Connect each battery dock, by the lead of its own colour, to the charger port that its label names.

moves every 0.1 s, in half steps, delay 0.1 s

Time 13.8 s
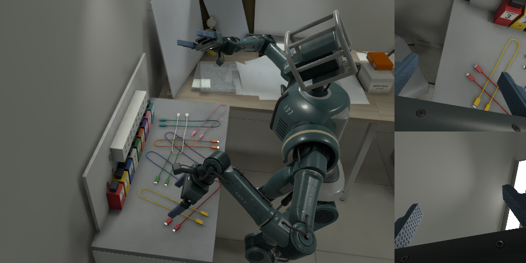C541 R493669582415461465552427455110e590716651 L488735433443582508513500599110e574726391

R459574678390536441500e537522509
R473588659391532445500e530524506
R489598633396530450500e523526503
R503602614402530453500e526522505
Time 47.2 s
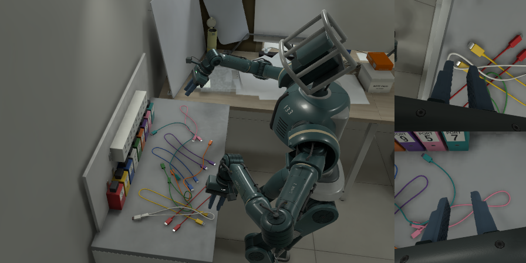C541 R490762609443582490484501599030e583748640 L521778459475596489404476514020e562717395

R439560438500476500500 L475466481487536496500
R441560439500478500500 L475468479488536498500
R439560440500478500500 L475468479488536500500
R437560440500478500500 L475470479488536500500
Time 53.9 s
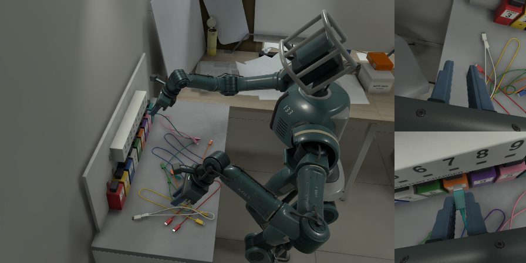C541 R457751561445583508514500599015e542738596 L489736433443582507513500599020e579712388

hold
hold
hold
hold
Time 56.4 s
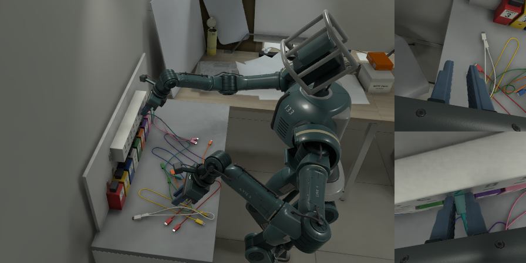C541 R449751562447584508513499599015e540733591 L489735433443582508513500599020e579712388

hold
R486502504
R496502503
R500502500
R498502500501500504510
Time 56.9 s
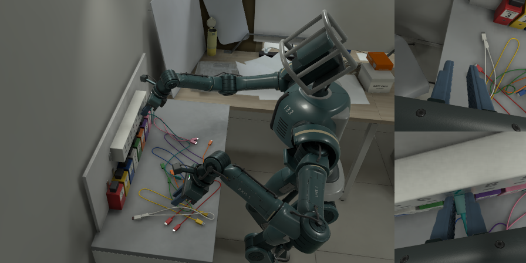C541 R449751562444583508514500599015e540734593 L488736433443582508513500599020e579712388

R498500500500500502507
hold
hold
hold
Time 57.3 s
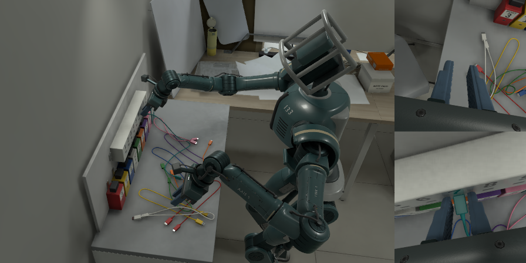C541 R449751562444582508514500599022e540735593 L489736433443582508513500599020e579712388

hold
R510488499
R524474497500500500503
R542460498500494500500e506494531
R557458500500484500500e512502543
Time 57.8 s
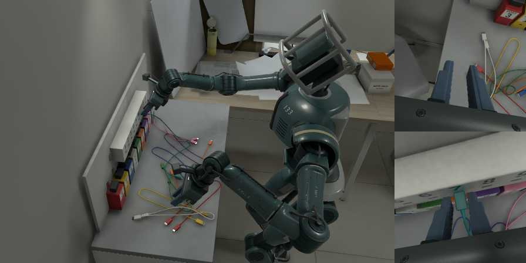C541 R452747562443582508513500599025e541734596 L489736433443582508513500599020e579712388

R557470502500472500500
R549488502500464498500
R539498503500462498500
R533502504500462500500
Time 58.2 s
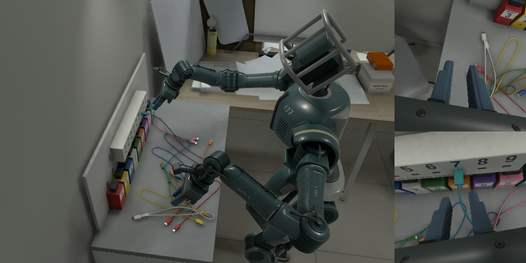C541 R463742562443582496492500600025e545738605 L489736433443582508513500599020e579712388

R531504504500460500500
R531504502500460500500
R531504502500462500500
R531506504500462500500
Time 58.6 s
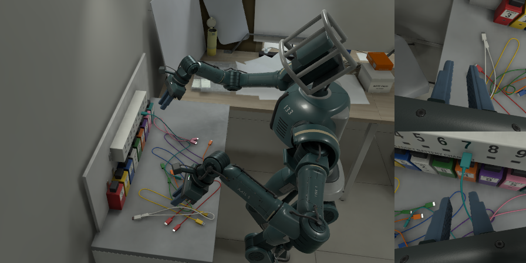C541 R469742563446582481467500594025e549740611 L489736433443582508513500599020e579712388

R529506504500460500500
R529506504500460498500
R531508502500462498500
R529510502500462500500
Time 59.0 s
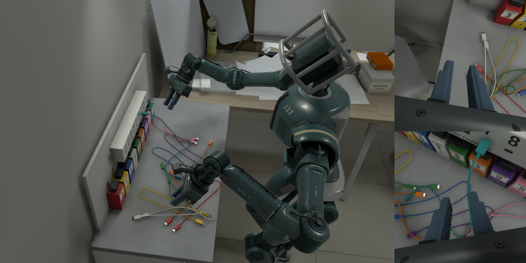C541 R476744564455582465439500579025e553743617 L489736433443582508513500599020e579712388

R529512504500462500500
R527512504500462500500
R527514504500460500500
R525518505500460500500
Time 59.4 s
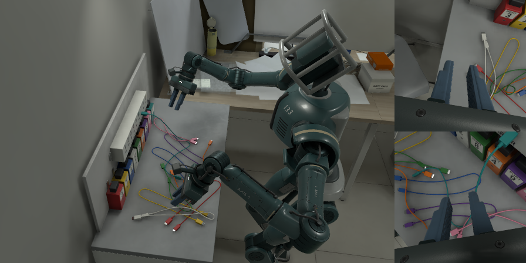C541 R482746564466582453419499558025e556744620 L489736433443582508513500599020e579712388

R523520505500462500500
R523522503500462500500
R521524503502462498500
R519524504502460498500
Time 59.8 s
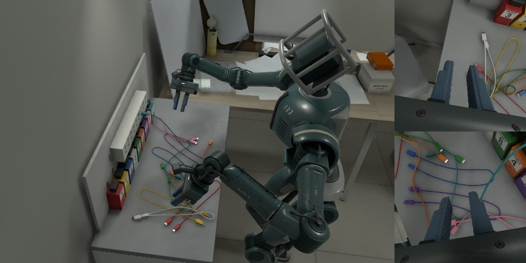C541 R487751565481582445406500533025e557745620 L489736433443582508513500599020e579712388

R517524504500460500500
R517524504500462500500
R517526506500462500500
R517524504500460500500
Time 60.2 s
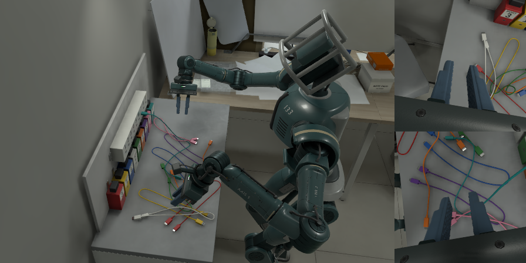C541 R491755566495582443400500508025e556745620 L489736433443582508513500599020e579712388

R517526504500460500500e492484501
R517524504500462500500e493478505
R517524506500462500500e493476505
R519526506500462500500e490474503
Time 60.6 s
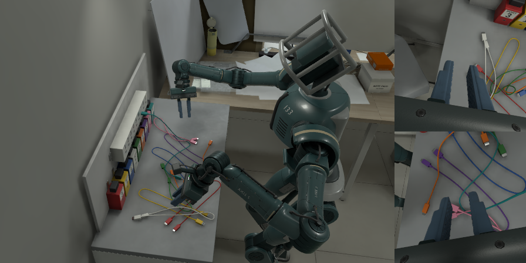C541 R494760567512582444402500479025e555743619 L489736433443582508513500599020e579712388

R519526506500462500500e490476501
R517524504500462500500e487480494
R517524504500460500500e485476492
R517524504500460500500e485474492
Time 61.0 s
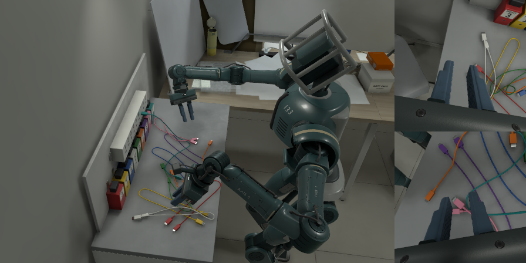C541 R498766568529582450414499449025e552736619 L489736433443582507513500599020e579712388

R519526506500462500500e485480490
R519526504500462500500e487478490
R519526504500462500500e487476490
R519526506500462500500e486486486
